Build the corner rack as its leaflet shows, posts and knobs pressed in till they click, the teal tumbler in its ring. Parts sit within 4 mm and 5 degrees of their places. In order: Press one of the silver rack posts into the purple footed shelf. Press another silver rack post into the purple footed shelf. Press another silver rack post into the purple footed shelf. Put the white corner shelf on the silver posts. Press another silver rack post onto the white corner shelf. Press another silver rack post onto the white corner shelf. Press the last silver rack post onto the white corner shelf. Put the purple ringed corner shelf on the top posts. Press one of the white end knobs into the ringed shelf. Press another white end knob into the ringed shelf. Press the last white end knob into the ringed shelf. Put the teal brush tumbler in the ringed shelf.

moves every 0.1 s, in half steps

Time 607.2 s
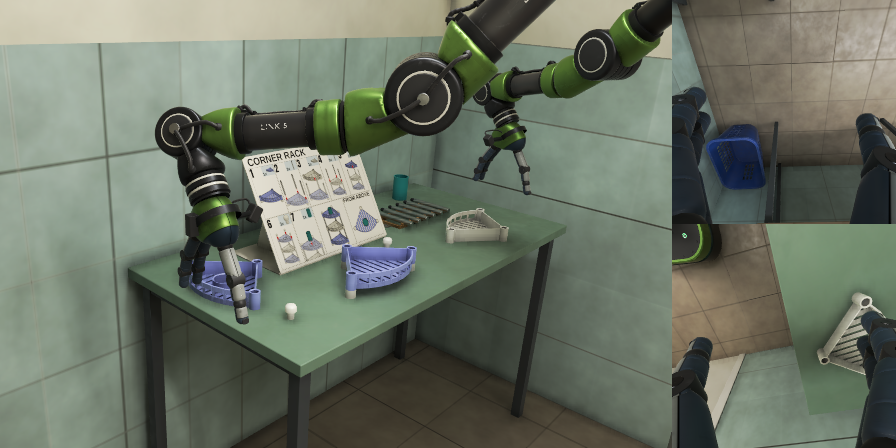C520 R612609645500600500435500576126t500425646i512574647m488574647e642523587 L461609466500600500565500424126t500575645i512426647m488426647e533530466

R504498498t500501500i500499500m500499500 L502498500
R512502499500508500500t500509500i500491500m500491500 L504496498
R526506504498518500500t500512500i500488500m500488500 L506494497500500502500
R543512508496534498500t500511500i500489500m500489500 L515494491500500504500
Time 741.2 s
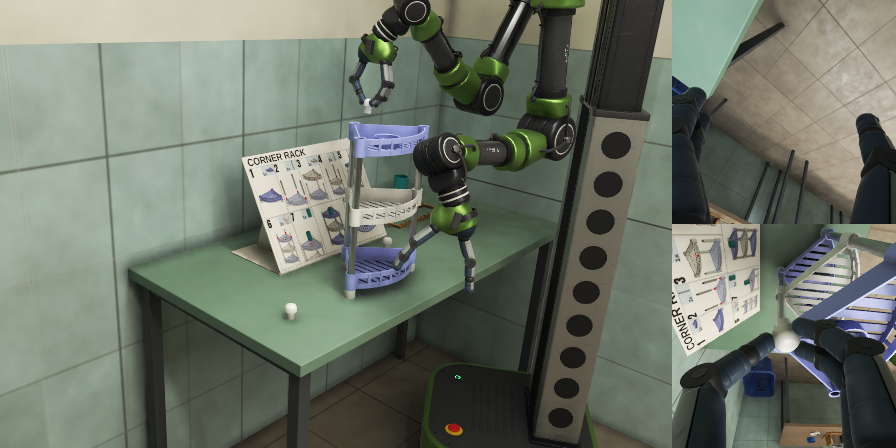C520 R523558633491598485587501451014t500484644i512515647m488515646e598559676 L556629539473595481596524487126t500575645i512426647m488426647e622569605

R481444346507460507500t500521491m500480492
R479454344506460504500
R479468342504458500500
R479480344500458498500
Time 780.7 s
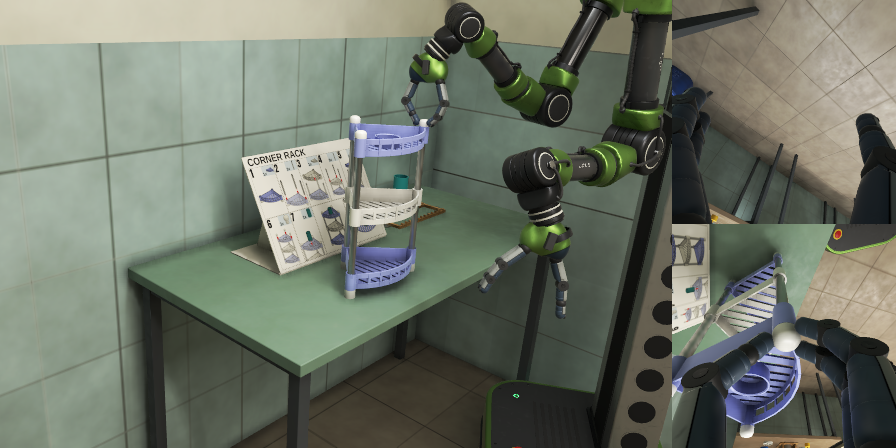C520 R556569628498598482594496467018t500482645i512518647m488517646e638562664 L594629518473595481596524486126t500575645i512426647m488426647e661569583

Rt500492500i500508500m500509500
R506494503t500482500i500515500m500518500
R504486500t500478500i500519500m500520500
R502462500t500484500
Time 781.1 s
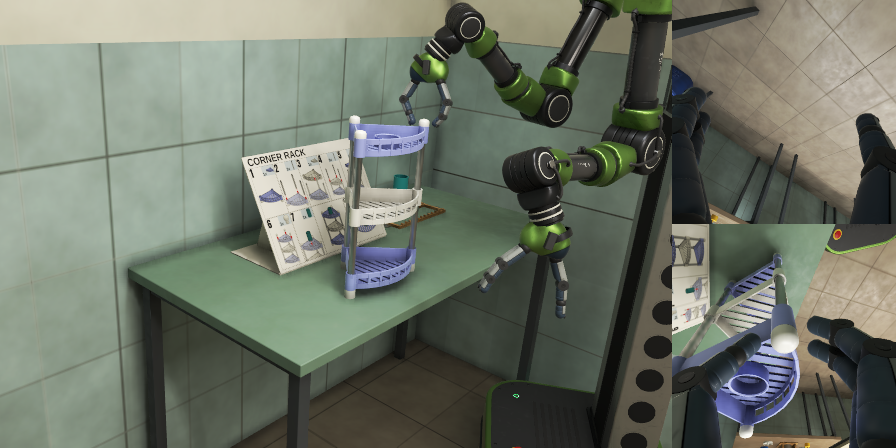C520 R556568629497598482594496467047t500467645i512531647m488532646e639562664 L594629518473594481596525486126t500575645i512426647m488426647e661569583

R501440506500502502500m500508500
R503438534500508502500
R504452567498516504500
R505486605497526506500
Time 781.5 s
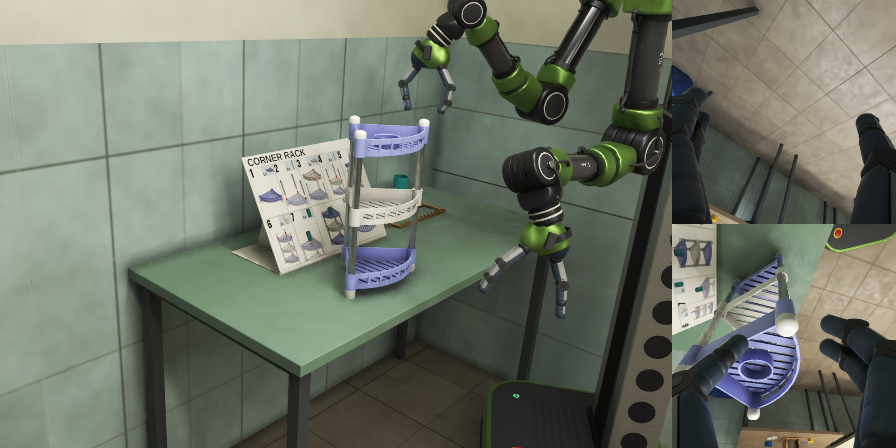C520 R556560632496598481593497464063t500459645i512540647m488540646e635560664 L594629518473595481596524486126t500575645i512426647m488426647e661569583

R507518631497532506500
R510544645497536508500
R511556648497536506500
R514564646499536506500
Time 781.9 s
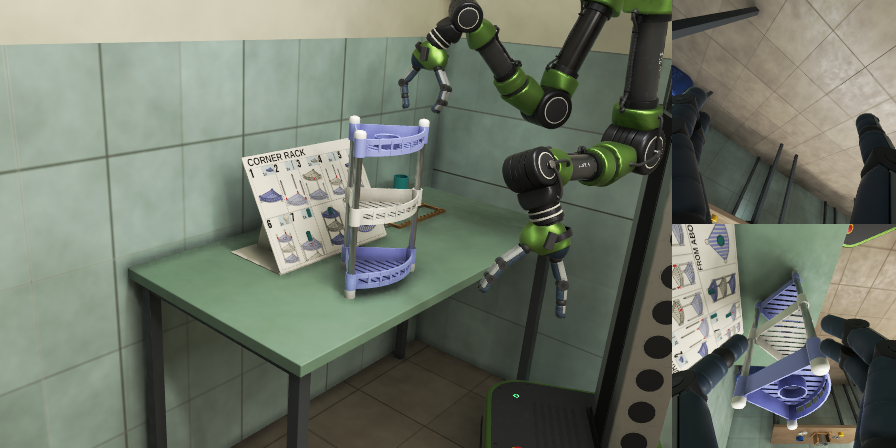C520 R557564653489598481585499448063t500459645i512540647m488540646e643564673 L594629518473594481596525486126t500575645i512426647m488426647e661569583

R514566646499536506500
R512568646499538506500
R512568646499538506500
R512568646499538506500
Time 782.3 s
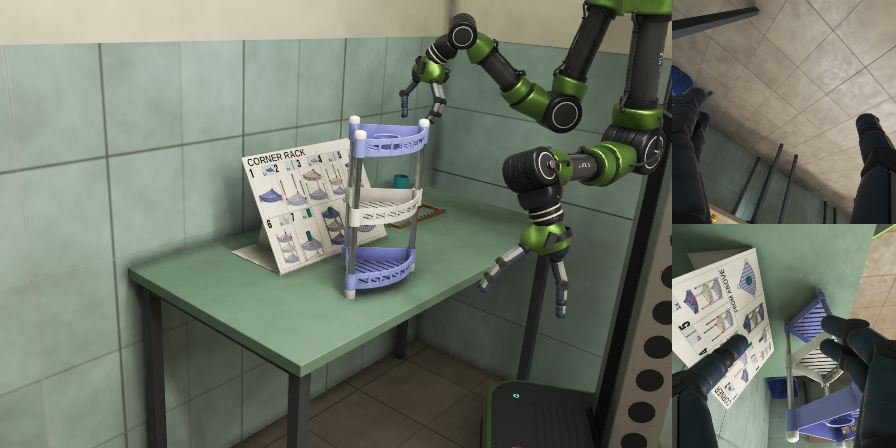C520 R558575676483597483573501432063t500459645i512540647m488540646e653568680 L594629518473594481596525486126t500575645i512426647m488426647e661569583

R512570646500536504500
R510570643499536506500
R510572643501536506500
R512572642501538508500
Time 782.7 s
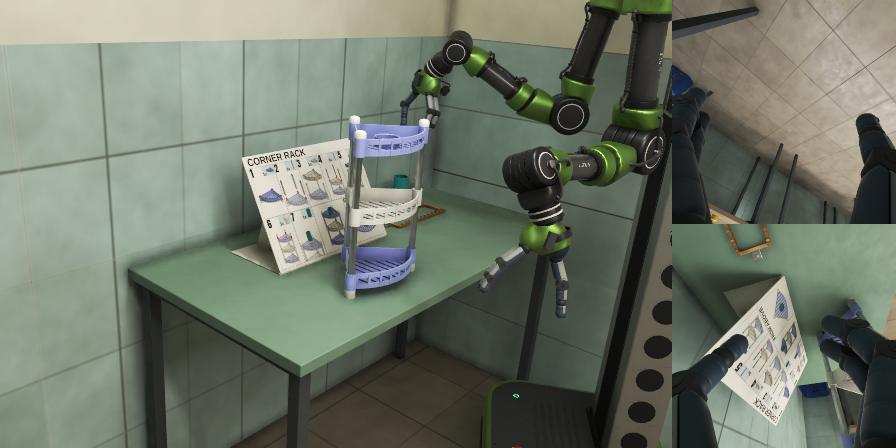C520 R560586698477596486559502419064t500459645i512540647m488540646e661569683 L594629518473594481596525486126t500575645i512426647m488426647e661569583

R512572642501538508500
R512572642501536510500
R512572644501536510500
R512572644501534512500
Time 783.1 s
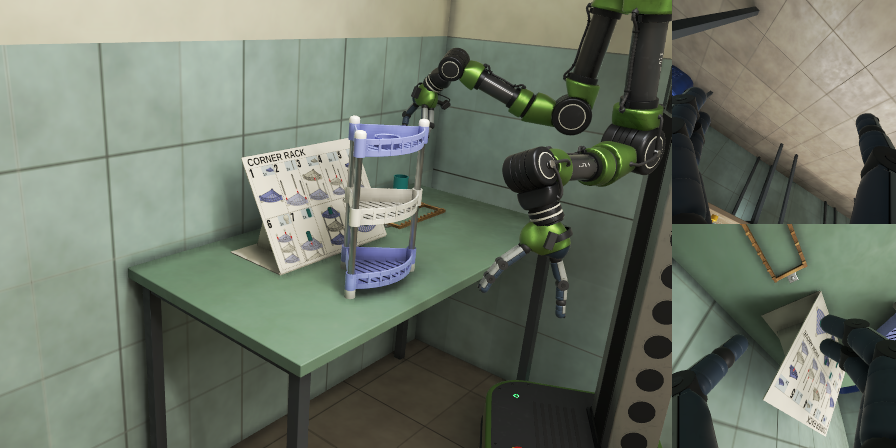C520 R561597721470595491541504409064t500459645i512540647m488540646e664570685 L594629518473594481596525486126t500575645i512426647m488426647e661569583

R512574644501534510500
R512574642501534510500
R510572641501536510500
R510572641499536510500
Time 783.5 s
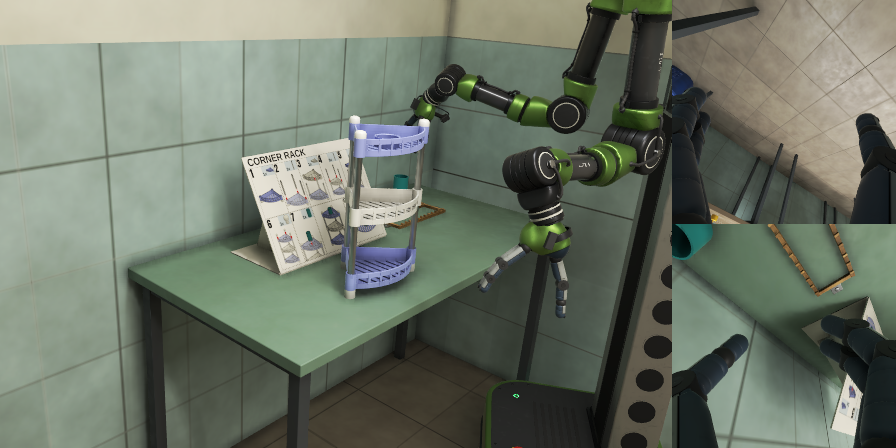C520 R563609743464593496524505403064t500459645i512540647m488540646e663569688 L594629518473594481596525486126t500575645i512426647m488426647e661569583

R508572641497534510500
R508574641495534508500
R510574639495532508500
R511578625494530505500
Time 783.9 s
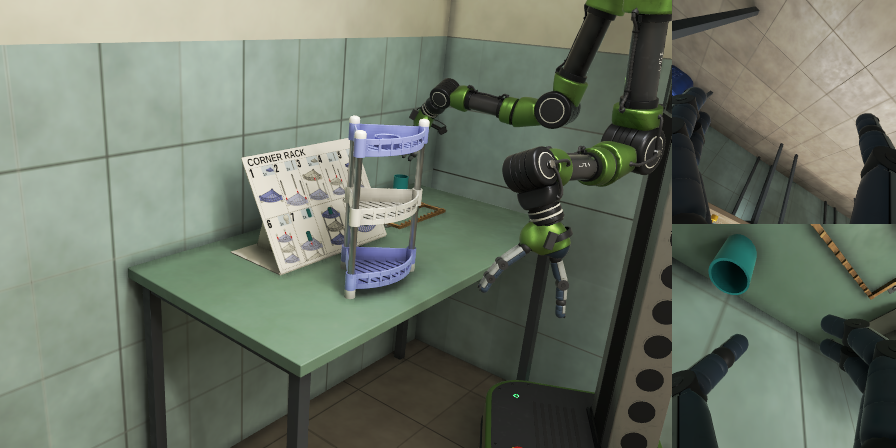C520 R564621766460591501505503400064t500459645i512540647m488540646e656568695 L594629518473594481596525486126t500575645i512426647m488426647e661569583

R511578605496526504500
R510574575496518504500
R506566547498512502500
R506546523
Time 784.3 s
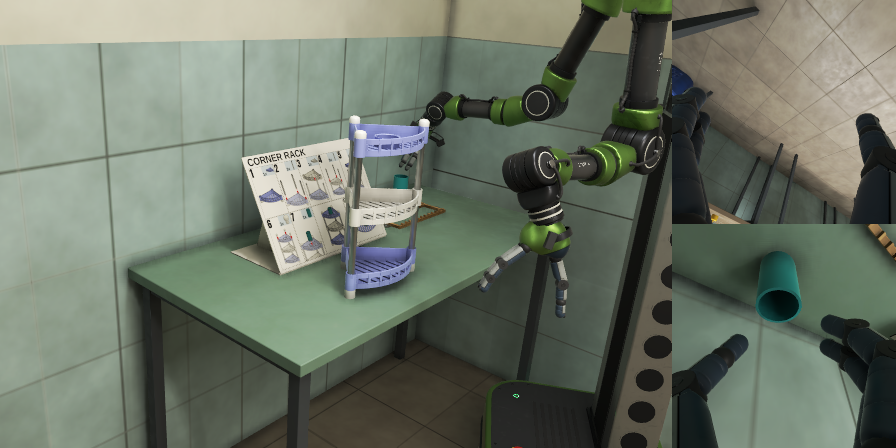C520 R566633780458591503494500400064t500459645i512540647m488540646e650565704 L594628519473594481596525486126t500575645i512426647m488426647e661569583

hold
R502508502
hold
hold
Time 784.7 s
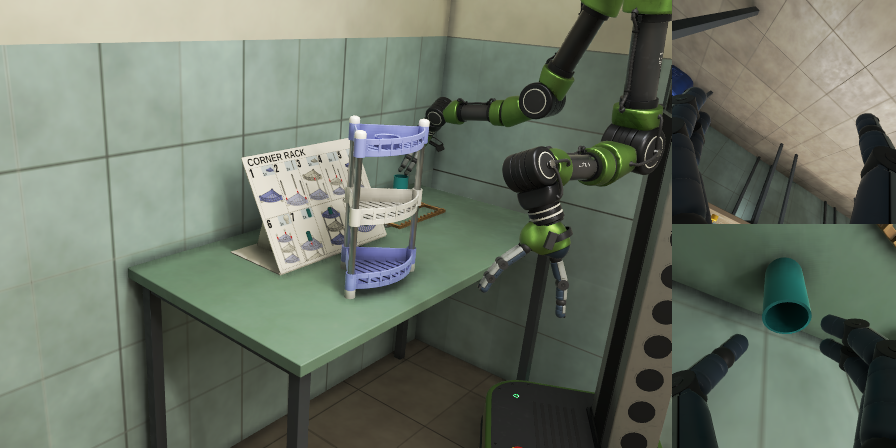C520 R566637781458591503492500400064t500459645i512540647m488540646e649564705 L594629518473594481596525486126t500575645i512426647m488426647e661569583

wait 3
R500498498
R500498496
hold
hold
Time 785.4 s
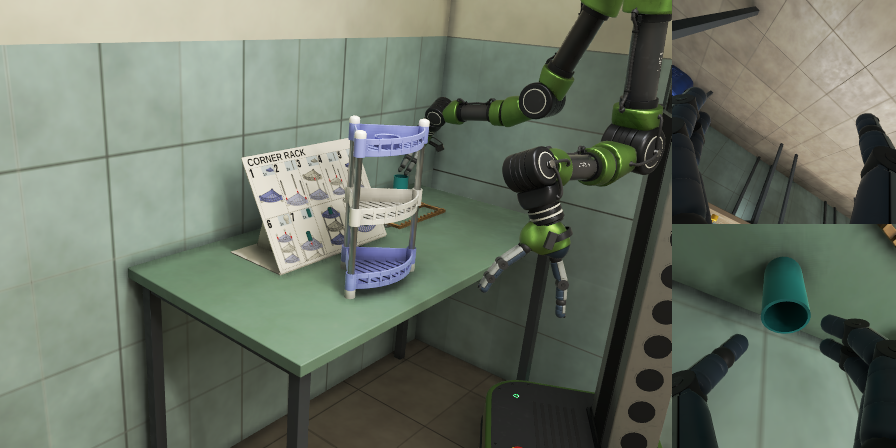C520 R566637781458591503492500400064t500459645i512540647m488540646e649564705 L594629519473594481596524486126t500575645i512426647m488426647e661569583

hold
R500520498
R498540498
R496554498
R496556498
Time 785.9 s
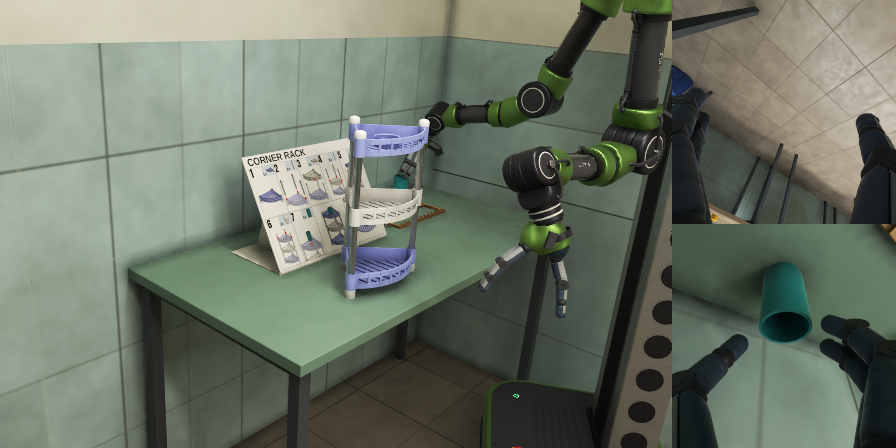C520 R565641781458591503492500400064t500459645i512540647m488540646e648563706 L594629518473594481596525486126t500575645i512426647m488426647e661569583

R498550498
R498540498
R500526498
hold
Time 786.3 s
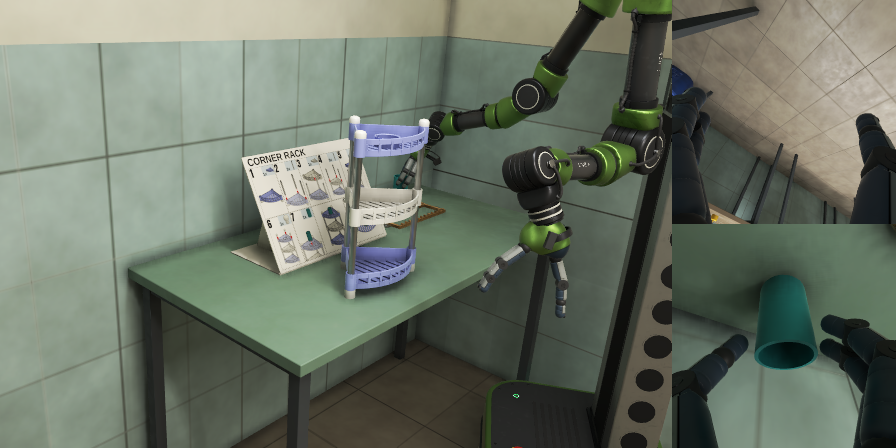C520 R564649781458591503492500400064t500459645i512540647m488540646e645562709 L594629519473594481596524486126t500575645i512426647m488426647e661569583

hold
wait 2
Rt500504500i500496500m500496500
Rt500505500i500495500m500495500
Rt500505500i500495500
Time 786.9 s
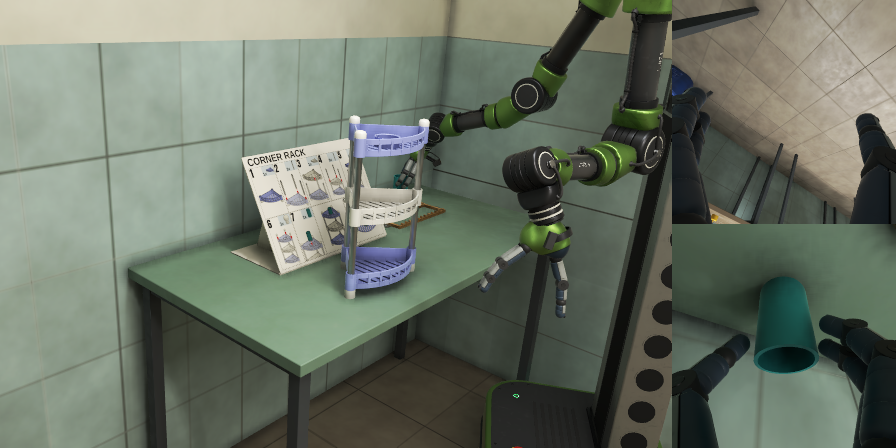C520 R564649781458591503492500400059t500462645i512538647m488537646e644561709 L594629519473594481596524486126t500575645i512426647m488426647e661569583

Rt500505500i500495500m500495500
Rt500505500i500495500m500495500
Rt500505500i500495500m500495500
Rt500505500i500495500m500495500
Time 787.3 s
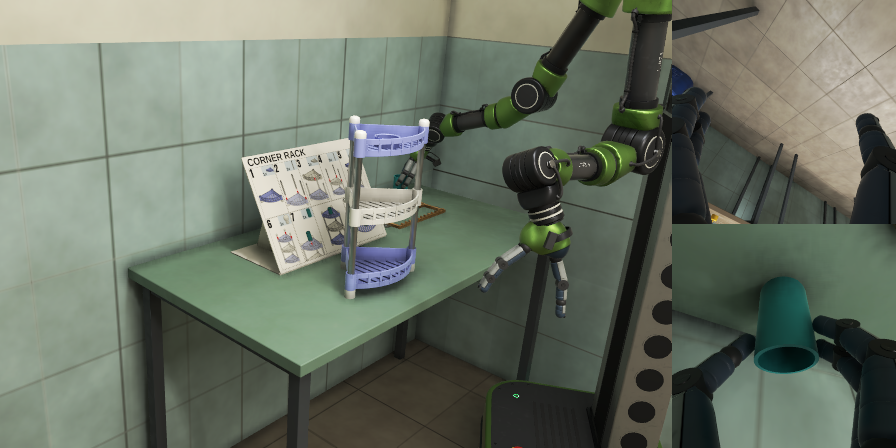C520 R564649781458591503492500400047t500468645i512532647m488531647e644561709 L594629519473594481596524486126t500575645i512426647m488426647e661569583

Rt500505500i500495500m500495500
Rt500501500i500499500m500499500
Rt500508498i500494498m500495499
Rt500516495i500488497m500489497
Rt500520494i500484496m500485496
R502494498
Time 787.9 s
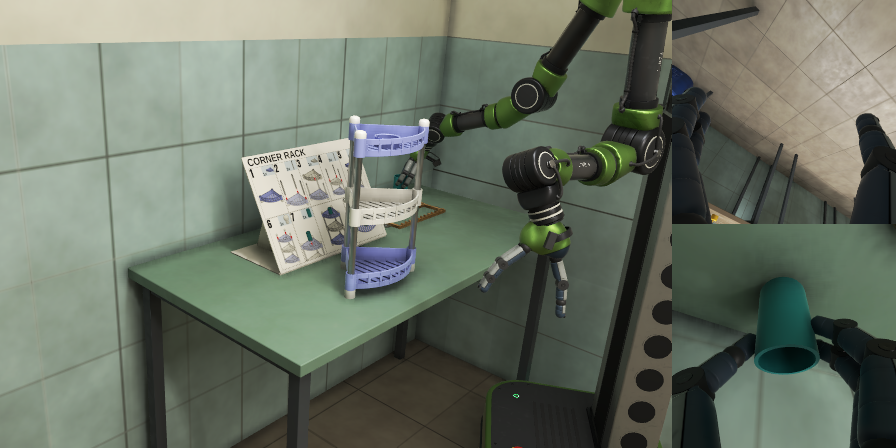C520 R564649780458591503492500400043t500470645i512531647m488530646e644561709 L594629519473594481596524486126t500575645i512426647m488426647e661569583

R500468496t500519495i500483496m500484496
R497440486502498500500
R489412461502494502500
R482398430502490502500
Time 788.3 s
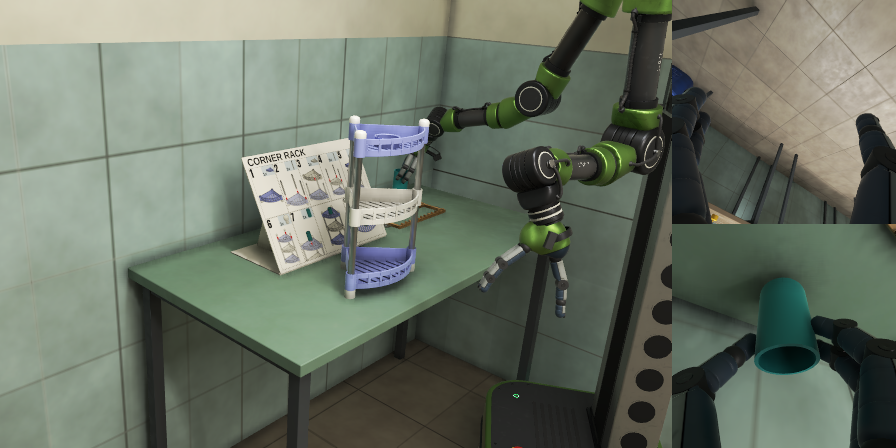C520 R564642779458591504493501400042t500471645i512530647m488530646e648563705 L594628519473594481596524486126t500575645i512426647m488426647e661569583

R478394402502488500500
R476398384502486500500
R475402373502484500500
R477406370502482502500
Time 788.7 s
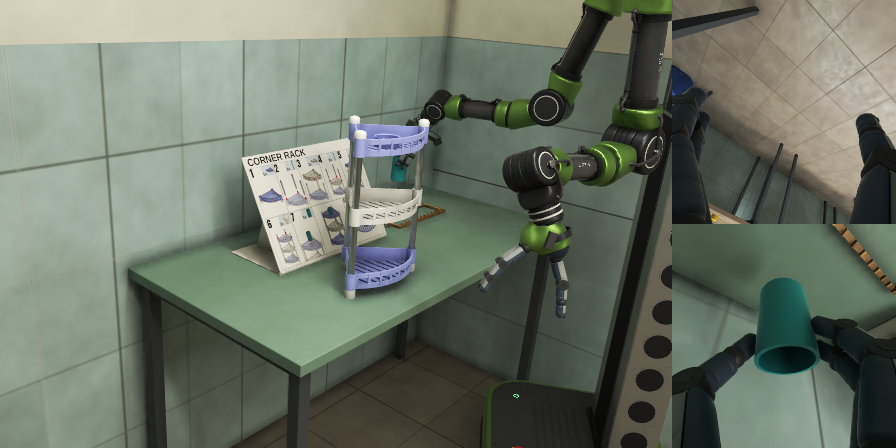C520 R560627763458590502500502400042t500471645i512530647m488530646e655567695 L594629518473594481596524486126t500575645i512426647m488426647e661569583

R479408368500482502500
R479408368500482502500
R479408368498482502500
R479408368496480502500
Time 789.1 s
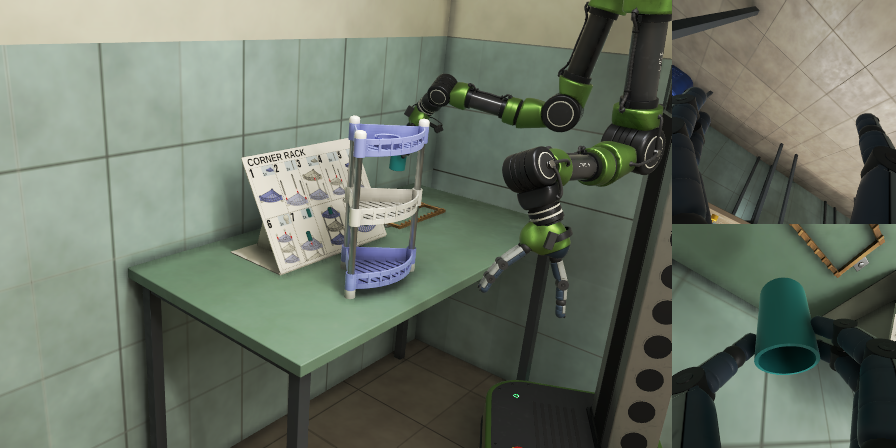C520 R556612742457590499509503400042t500471645i512530647m488530646e660569688 L594629518473594481596524486126t500575645i512426647m488426647e661569583

R477408370496480502500
R477408370496480500500
R477408370496478500500
R477408368496478500500
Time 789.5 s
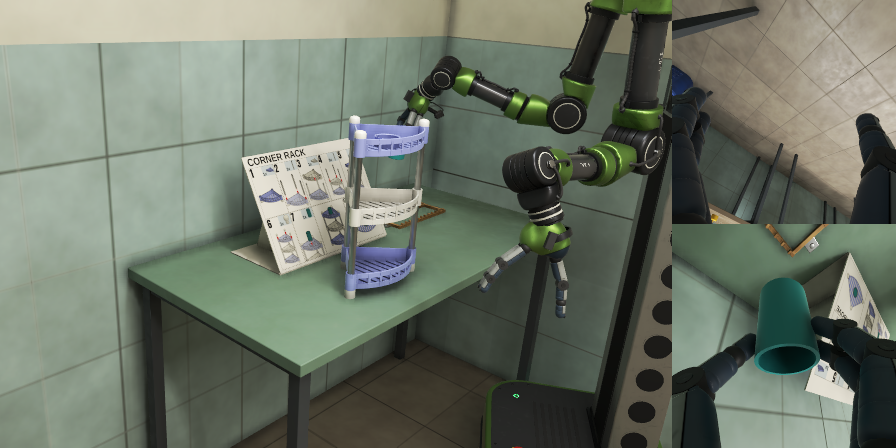C520 R552598722457590493520502402042t500471645i512530647m488530646e661569686 L594629518473594481596524486126t500575645i512426647m488426647e661569583

R477410368496478500500
R477410368496478498500
R477410368496478498500
R477408370498478498500
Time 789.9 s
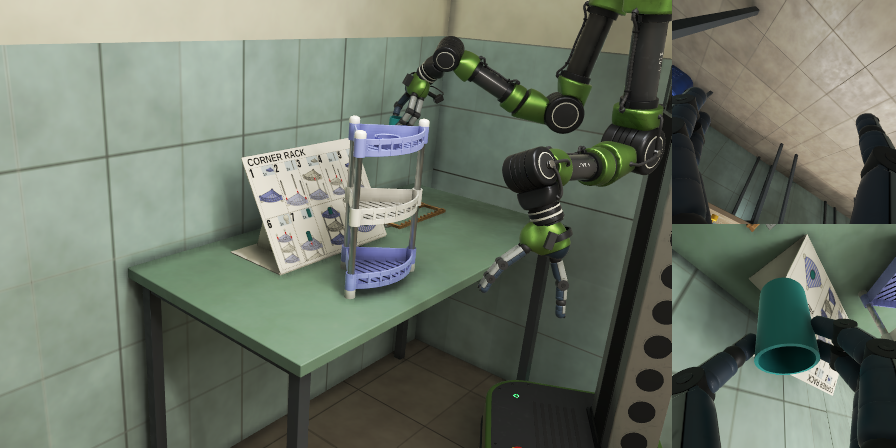C520 R549584701459590487531500405042t500471645i512530647m488530646e656569684 L594629518473594481596524486126t500575645i512426647m488426647e661569583

R477408368500480498500
R477408368500480500500
R477410366500480500500
R479412366500480500500
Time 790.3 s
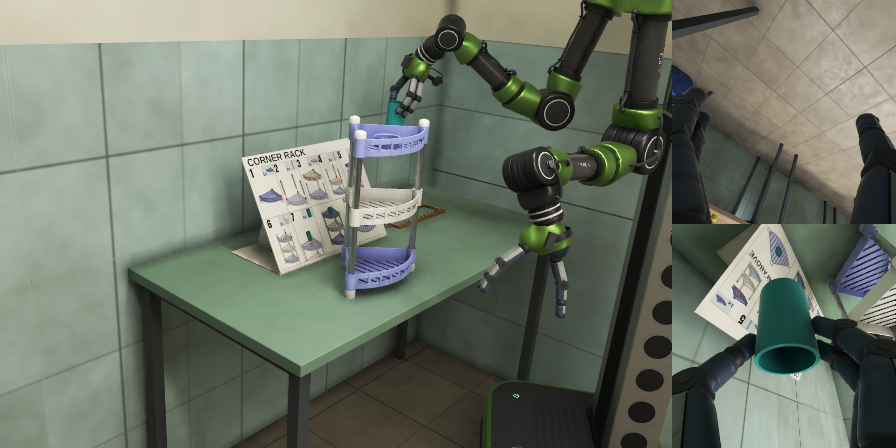C520 R545570680461590483541501409042t500471645i512530647m488530646e646566679 L594629518473594481596524486126t500575645i512426647m488426647e661569583

R482416364502482500500
R482420362500482500500
R482424360500482500500
R480428358500482500500
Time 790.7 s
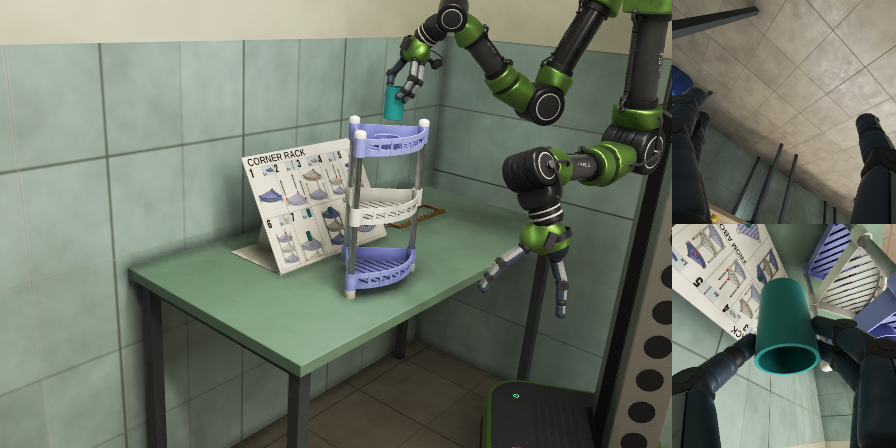C520 R541557658463591480550502413042t500471645i512530647m488530646e636561671 L594629518473594481596524486126t500575645i512426647m488426647e661569583

R480436356500482500500
R479442352498484500500
R481454350498484500500
R481464350498484500500
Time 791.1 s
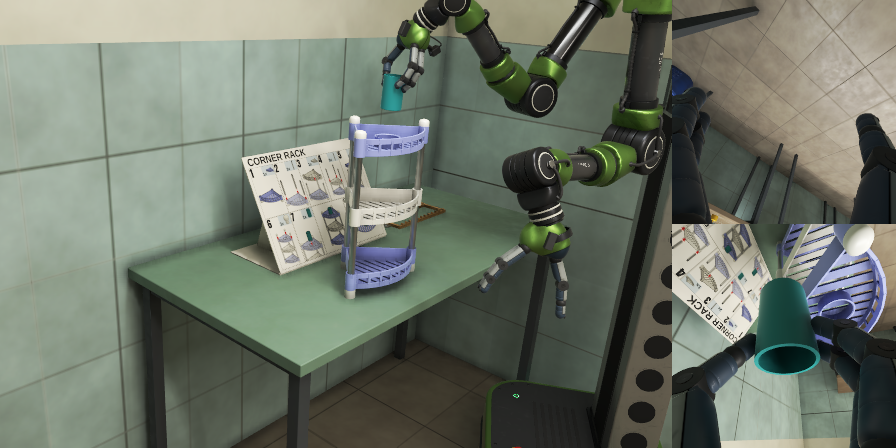C520 R537548635465591477558501418042t500471645i512530647m488530646e626554660 L594629518473595481596524486126t500575645i512426647m488426647e661569583

R484484358498484500500
R487502372498486500500
R492526405498488500500
R497538438
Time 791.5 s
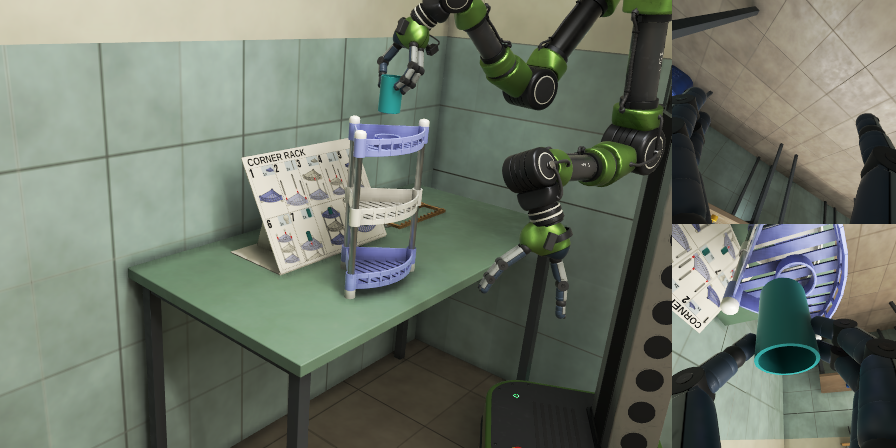C520 R534548614467591474564501423042t500471645i512530647m488530646e623549651 L594629518473595481596524486126t500575645i512426647m488426647e661569583

R501534468
hold
hold
hold
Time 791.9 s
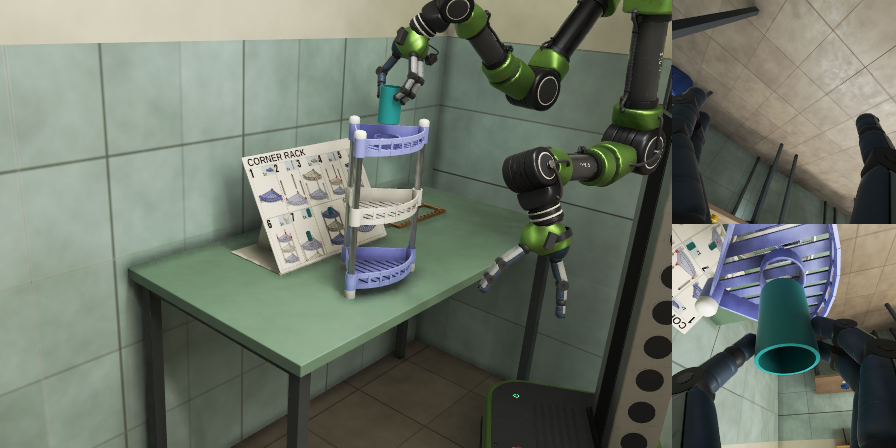C520 R534552610468591473565500424042t500471645i512530647m488530646e624549650 L594629518473595481596524486126t500575645i512426647m488426647e661569583

hold
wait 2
R504498504
hold
hold
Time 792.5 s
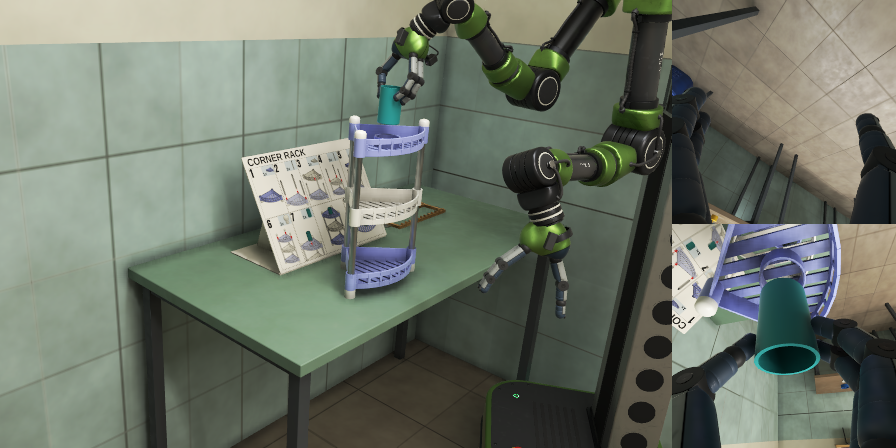C520 R534552610468591473565500424042t500471645i512530647m488530646e624550650 L594629518473595481596524486126t500575645i512426647m488426647e661569583

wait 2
R504500502
R502506502500500498500
R502510502
R502512504
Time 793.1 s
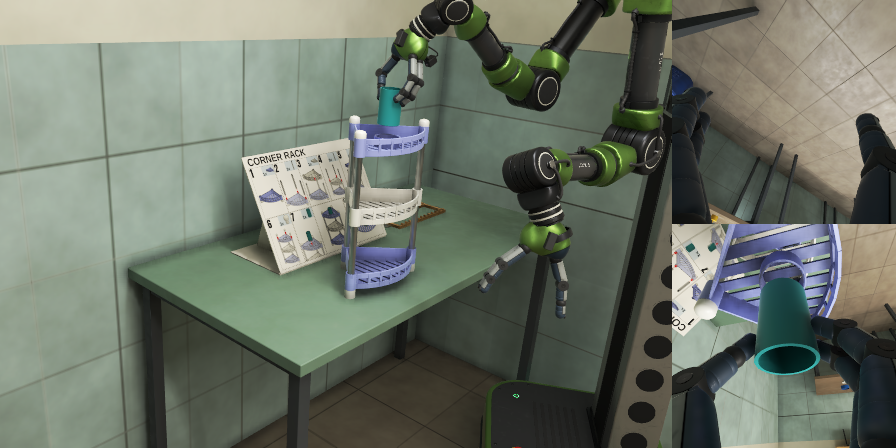C520 R534553610468591473565500424042t500471645i512530647m488530646e624550650 L594629518473595481596524486126t500575645i512426647m488426647e661569583

R502514502500500498500
R502514502
R502514502500500498500
R502514502500500498500
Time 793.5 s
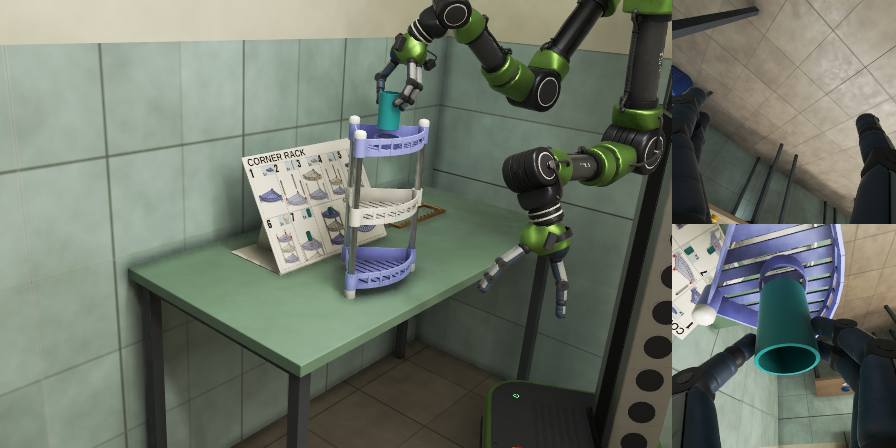C520 R534556610469591473565499424042t500471645i512530647m488530646e625550651 L594629518473595481596524486126t500575645i512426647m488426647e661569583

R502514502500500498500
R502514502500500498500
R502514502500500498500
R504514502
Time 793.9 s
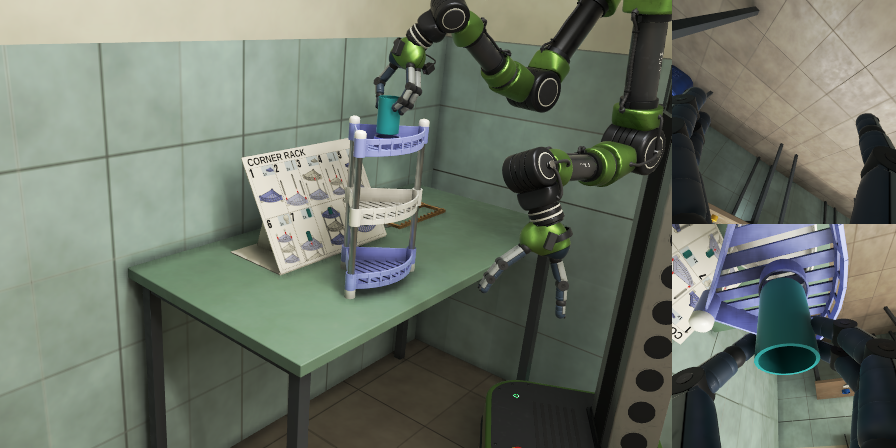C520 R534558610470592473565499424042t500471645i512530647m488530646e625550651 L594629518473595481596524486126t500575645i512426647m488426647e661569583

R504514502
R504514502
R502514502
R502514502
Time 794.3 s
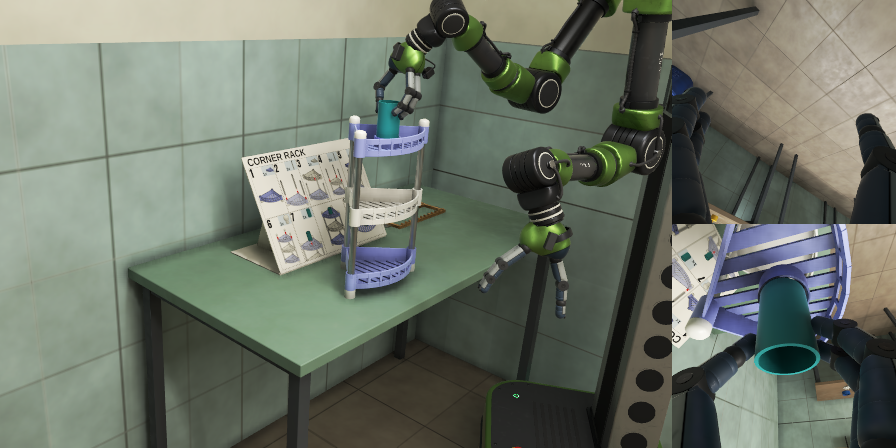C520 R534561610471592473565499424042t500471645i512530646m488530646e626551652 L594629518473595481596524486126t500575645i512426647m488426647e661569583

R502514502
R502514502
R502514502
R502514502
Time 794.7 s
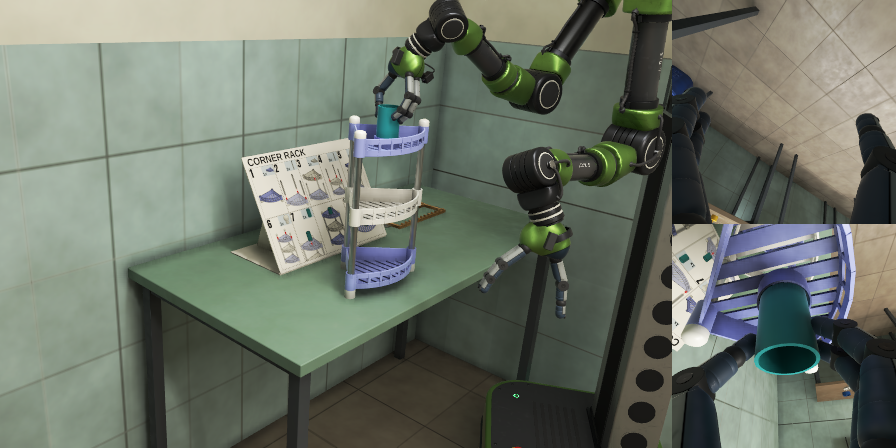C520 R534563610471592473565498424042t500471645i512530647m488530646e627552652 L594629518473595481596524486126t500575645i512426647m488426647e661569583

R504514502
R504512502
R504510502
hold
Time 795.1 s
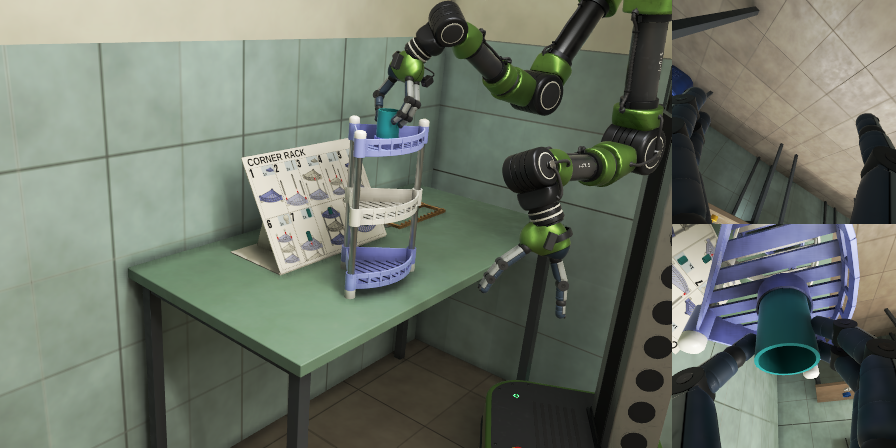C520 R534565610471592473565499424042t500471645i512530647m488530646e627552652 L594629518473595481596524486126t500575645i512426647m488426647e661569583

R502504502
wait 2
Rt500516496i500485496m500485496
R502500502t500507499i500493499m500493499
Rt500499500i500501500m500501500
R504498502t500498500i500502500m500502500
Rt500497500i500503500m500503500
Rt500496500i500503500m500503500
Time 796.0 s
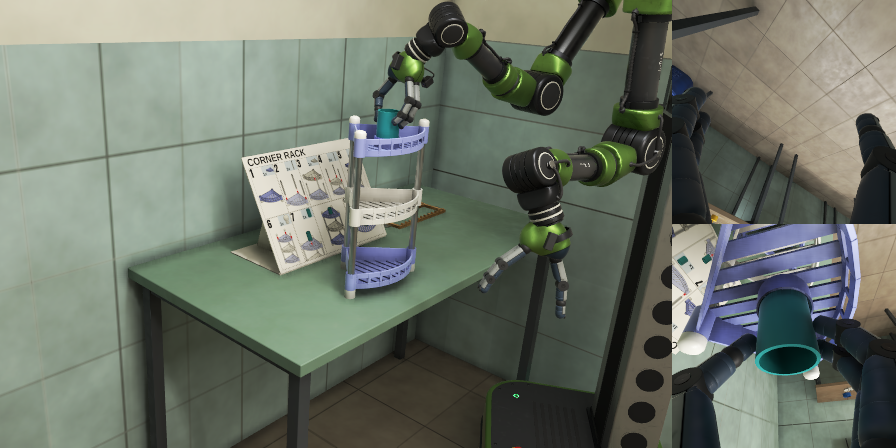C520 R534565610471592473565499424048t500468645i512533647m488533646e627552653 L594629518473595481596524486126t500575645i512426647m488426647e661569583

R502496502t500490500i500509500m500509500
R502488502t500484500i500514500m500515500
R502462502
R504436502
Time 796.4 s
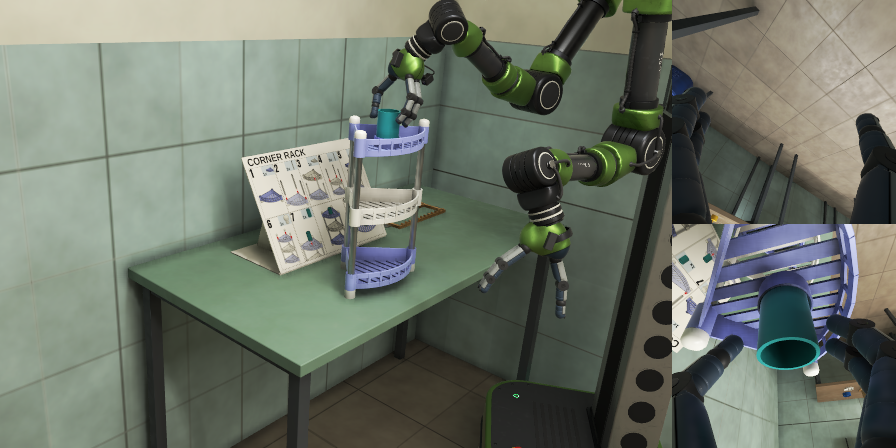C520 R534563610471592473565499424076t500453645i512546647m488546647e627552652 L594629518473595481596524486126t500575645i512426647m488426647e661569583

R504418502m500503500
R506416504
R511426509
R517438515
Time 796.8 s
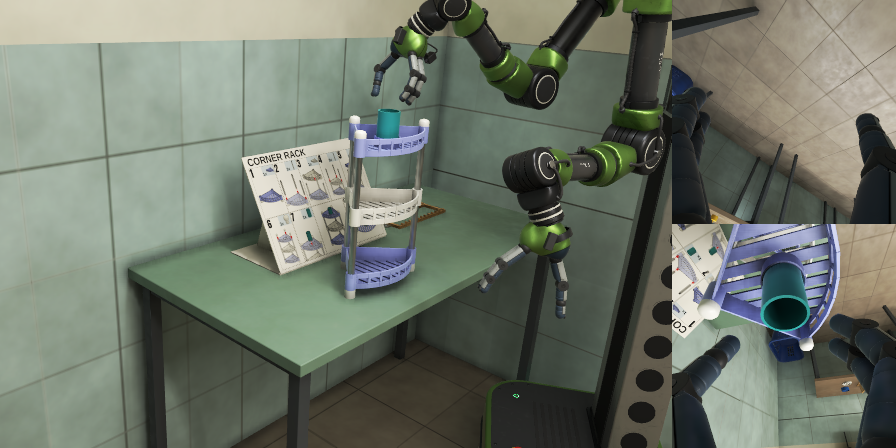C520 R534551611470592473565499424079t500451645i512547647m488548647e623549650 L594629518473595481596524486126t500575645i512426647m488426647e661569583

R526454524
R531468533
R535480537
R537488539
